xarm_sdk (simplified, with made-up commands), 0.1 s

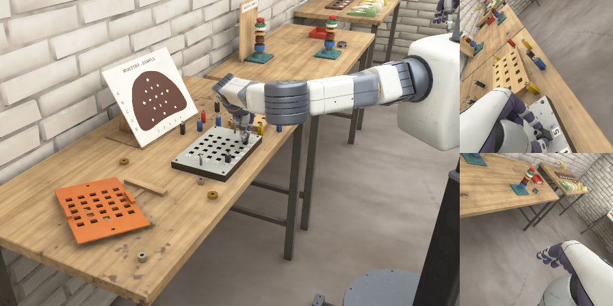R 398 -340 327, 0 0 -100, 88 -48 0, 96, tips 15 -12 123, 21 106 124, 4 106 125, -13 107 122, -28 104 102. L 408 461 51, -1 0 -100, -61 79 1, 3, tips 15 -33 124, 16 -57 125, 7 -45 63, -10 -43 56, -22 -42 51. Base. Camera -732 1107 726, 77 -40 -49, -46 -89 0
right.set_servo_cartesian([398.0, -340.5, 327.5, 179.9, 0.0, 61.6])
right.set_gripper_position(850)
right.move_thumb(14.9, -12.0, 123.1)
right.move_index(21.1, 105.6, 124.2)
right.move_middle(3.9, 106.3, 125.3)
right.move_ring(-12.5, 106.7, 121.6)
right.move_little(-28.1, 104.4, 102.2)
left.set_servo_cartesian([407.8, 460.7, 51.2, 179.6, -0.2, -142.1])
left.set_gripper_position(30)
left.move_thumb(15.0, -32.8, 124.1)
left.move_index(15.9, -57.3, 125.5)
left.move_middle(6.6, -45.0, 62.8)
left.move_ring(-10.0, -43.4, 55.7)
left.move_little(-21.8, -42.0, 50.7)
base.move(0.0, 0.0, 0.0)

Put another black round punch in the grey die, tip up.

right.set_servo_cartesian([397.6, -340.4, 327.5, 179.9, -0.1, 61.6])
left.set_servo_cartesian([407.5, 460.7, 49.4, 179.6, -0.2, -142.1])
left.set_gripper_position(0)
left.move_thumb(15.9, -41.1, 121.9)
left.move_index(16.9, -49.8, 122.6)
left.move_middle(6.5, -44.4, 63.4)
left.move_ring(-10.1, -43.7, 55.5)
left.move_little(-21.5, -42.0, 50.7)
base.move(0.1, 0.1, 0.0)
